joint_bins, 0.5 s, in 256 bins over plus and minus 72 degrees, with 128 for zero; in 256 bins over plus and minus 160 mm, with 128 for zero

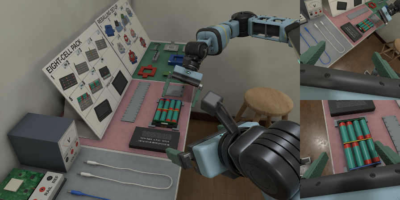R joints 111 50 -89 108 -85 41 -40, 544 -100 49, 22 68 -70, 97 -8 23, 110. L joints 57 73 12 116 -67 80 -15, 460 349 272, 45 -67 -59, -79 -61 9, 110. Torso joints 320. Base. Camera 468 725 634, 18 -79 -58, -98 -21 -2

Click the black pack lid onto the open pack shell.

132 117 124 136 75 129 211 255 128 128 128 128 128 128 128 255 128 128 128 128
